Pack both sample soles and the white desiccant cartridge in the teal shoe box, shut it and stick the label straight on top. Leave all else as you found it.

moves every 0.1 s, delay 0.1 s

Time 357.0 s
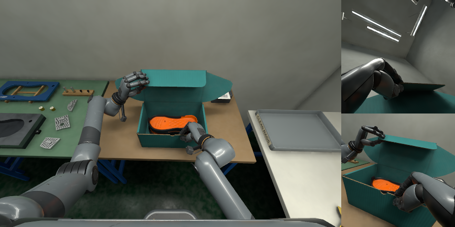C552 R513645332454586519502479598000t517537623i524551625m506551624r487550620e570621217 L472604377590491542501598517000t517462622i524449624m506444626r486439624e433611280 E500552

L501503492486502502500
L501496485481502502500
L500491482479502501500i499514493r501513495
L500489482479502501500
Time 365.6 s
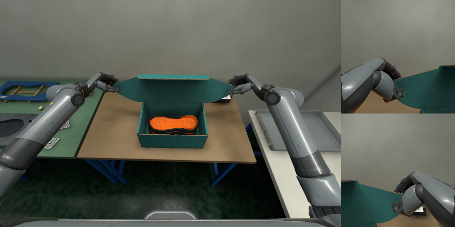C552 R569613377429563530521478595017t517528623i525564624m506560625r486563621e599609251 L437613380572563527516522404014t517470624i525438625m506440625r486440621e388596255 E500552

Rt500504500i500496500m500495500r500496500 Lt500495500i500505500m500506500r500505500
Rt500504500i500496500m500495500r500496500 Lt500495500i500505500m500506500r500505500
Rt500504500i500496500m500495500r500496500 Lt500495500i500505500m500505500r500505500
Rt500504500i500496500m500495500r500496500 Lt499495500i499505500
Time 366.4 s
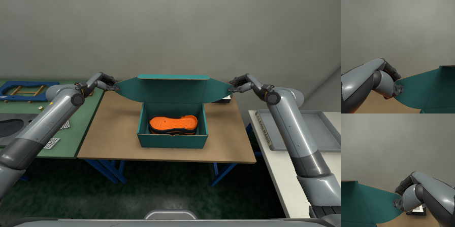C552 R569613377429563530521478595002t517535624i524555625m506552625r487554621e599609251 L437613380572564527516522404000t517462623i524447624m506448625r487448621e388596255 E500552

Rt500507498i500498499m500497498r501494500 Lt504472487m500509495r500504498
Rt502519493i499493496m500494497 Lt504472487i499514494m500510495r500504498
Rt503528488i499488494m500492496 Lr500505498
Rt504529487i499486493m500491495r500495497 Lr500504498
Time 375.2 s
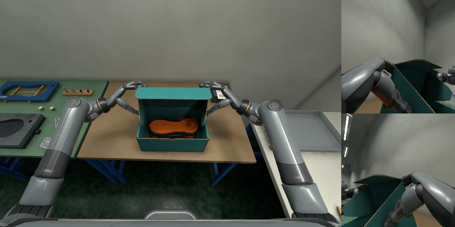C552 R537613355409540511480434572096t518488622i529608623m506607625r482606621e588617245 L468614356591540506476566429096t518511621i529394623m506393625r482393621e412616250 E500552

R500513483516499500500t499502500 L500514483516501499500t500497501
R501515483517499500500 L499516483516501499500t500496501i500498499
R501516484515499500500 L498517483515501499500t500496501
R502516483504498499500t500501500i500502499 L496515482505503501500
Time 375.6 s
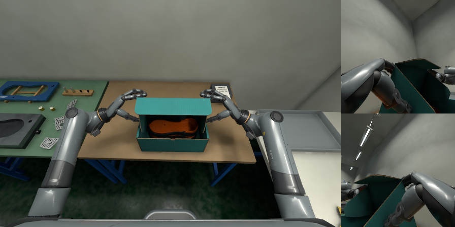C552 R537619348409536519479419554096t517489622i529605624m506607625r482606621e581620241 L468619349592536514476581447096t518509622i529394623m506393625r482393621e418620244 E500552

R504513481493496498500 L494513481493504503500t500499500
R504511479487494497500i500502499 L495511480487505503500
R504511480485494497500t500499500e519492488 L496511480485505503500i500498499
R503510483484496497500i500503499e519491489 L496510483484505504500e480491491
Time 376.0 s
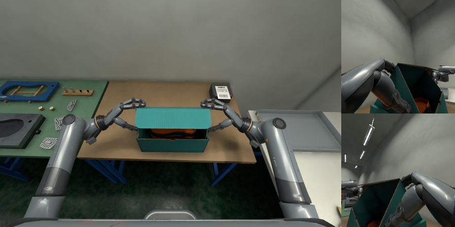C552 R539625339409542506472429564096t517489622i529604624m506607625r482606621e586618235 L466625341591541502469572438096t518508622i529394623m506393625r482393621e413618239 E500552

R502509487485497497500e517491491 L497510487484504505500t500502500
R501508491487497496500t500499500e514492495 L497508491487502505500t499504500
R501507494489498496500i500501500 L498508493490501504500t499504500
R500506495492499497500 L499507495492501504500t500503500m500501500
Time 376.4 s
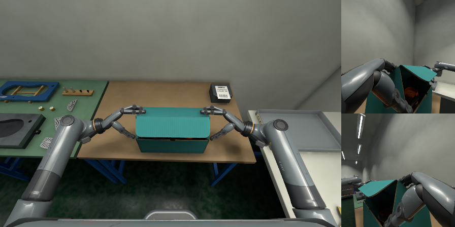C552 R539628334412546494466445576096t516487622i529607623m506607625r482607620e592615233 L464628336588547490462556427096t517512622i529395624m506392624r482390621e407615237 E500552

R500506495494500497500r500500501 L499507496494500503500t500501500i500498499r500503500
L500505498496500502500r500504501
Li500498499r500505501
R499501501 Lr501506502
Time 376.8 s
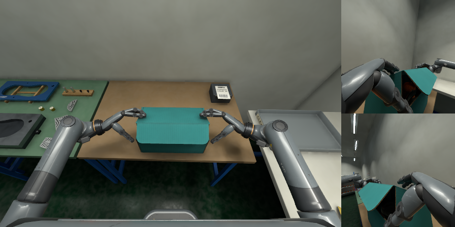C552 R539630333413548492465450579096t516487622i529606623m506607625r482608621e593614232 L464630335586549487460551424096t517513622i529397625m506393624r482390620e405614237 E500552

hold
Lr501506502
Lr501506502
hold
Lr501507502
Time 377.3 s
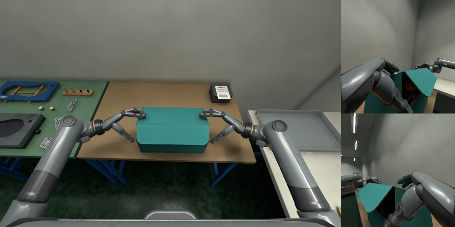C552 R539630333413548492465449579096t516487622i529606623m506607625r482607621e593614232 L464630335586549487460551424096t517513622i529398625m506393624r482391620e405614236 E500552

hold
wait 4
Lr501507502
hold
hold
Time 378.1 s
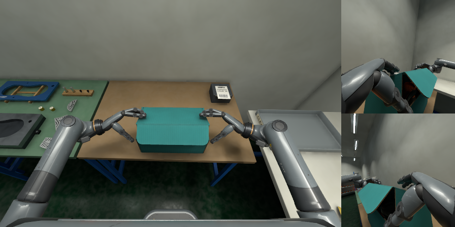C552 R539630333413548492465449579096t516487622i529606623m506607625r482607621e593614232 L464630335586549487460551424096t517513622i529398625m506393624r482393621e405614236 E500552

R499500500
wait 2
R509491503497500499500 L498489500498499504500
R518482507494499499500 L496476501496499508500
R525475510493499499500 L497464503494499511500
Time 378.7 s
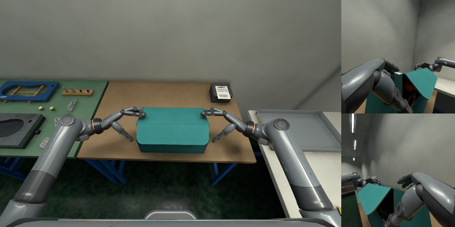C552 R544625335413549488463454581096t516487622i529606623m506607625r482607621e596612233 L463624335582555485457544422096t517513622i529398625m506393624r482397622e401611236 E500552

R528475514491498498500 L500459504493499512500r500501500
R526484526489498498500 L512458505493498513500r500499499
R521498539486498498500 L525462506493498514500r500495499
R514511548485498497500 L537468508493499514500
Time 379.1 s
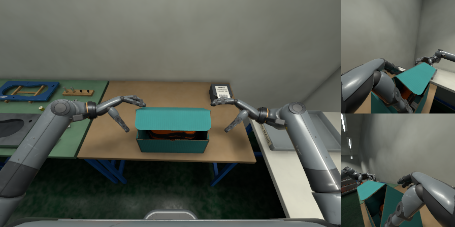C552 R553620345415548479460468586096t517487622i529606623m506607625r482607621e603607247 L468609337572567481451528417096t517513622i529398625m506393624r482397622e391601244 E500552

R509519551485498496500 L544473509493499513500
R501526548485498496500 L547476508494498512500
R493531541486498497500 L549478507494498512500
R482535525489499497500 L550484506493498513500
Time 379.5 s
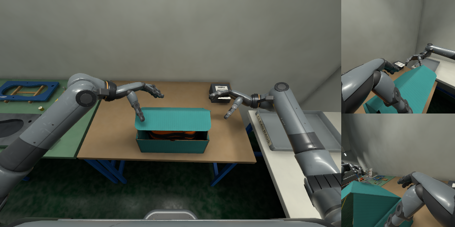C552 R555630364418545465456489589096t517487622i529606623m506607625r482607621e597601272 L487599339558577474449510415096t517513622i529398625m506393624r482394622e391594265 E500552

R475536511491499497500 L552490506493498513500
R477530502494499498500 L552499505493498513500
R484520500497500498500 L552506504494499513500
R492511500 L550510504494499513500
